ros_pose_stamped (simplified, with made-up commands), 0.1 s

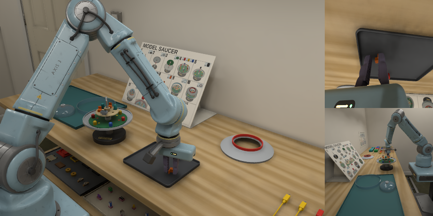R 420 -178 25, 0 -1 -100, -34 94 0, 17. Base. Camera -133 -666 552, 67 62 -41, 68 -74 0
pose: {position: {x: 0.4197, y: -0.1783, z: 0.0246}, orientation: {x: 0.172, y: -0.985, z: 0.003, w: 0.000}}
gripper: {position: 0.0168}
base: {forward: 0.0000, left: 0.0000, turn_left: 0.000}

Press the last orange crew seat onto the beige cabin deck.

pose: {position: {x: 0.4197, y: -0.1783, z: 0.0247}, orientation: {x: 0.172, y: -0.985, z: 0.003, w: 0.000}}
gripper: {position: 0.0170}
